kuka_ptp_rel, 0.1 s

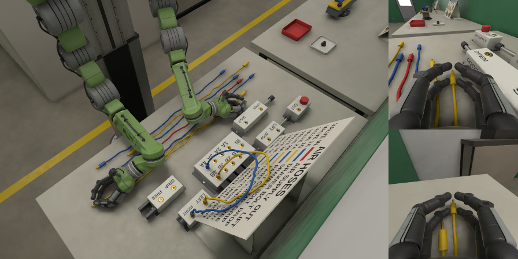R joints 2 -5 30 59 72 116 -31, 429 -445 28, -15 -93 -34, -99 16 0, 4, tips 18 -10 146, 18 10 146, -18 13 148, -18 -13 147. L joints -27 -14 66 19 75 114 -16, 496 248 28, 26 90 -34, 96 -28 -1, 4, tips 18 10 147, 18 -10 147, -18 -13 148, -18 13 147. Torso joints 751. Base. Camera 903 -415 939, -41 38 -83, 69 72 -1

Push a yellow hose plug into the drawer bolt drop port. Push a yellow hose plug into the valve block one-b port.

R: PTP_REL {A1 0.11, A2 0.24, A3 2.04, A4 0.65, A5 -0.06, A6 2.50, A7 -3.40}
R: GRIP(4.2)
R: SET_middle({middle_x 0.0, middle_y -1.6, middle_z -0.2})
R: SET_ring({ring_x 0.0, ring_y 1.0, ring_z -0.1})
L: PTP_REL {A1 0.60, A2 1.10, A3 1.58, A4 -0.29, A5 0.51, A6 1.72, A7 -2.67}
L: GRIP(3.4)
L: SET_middle({middle_x 0.0, middle_y 1.2, middle_z -0.4})
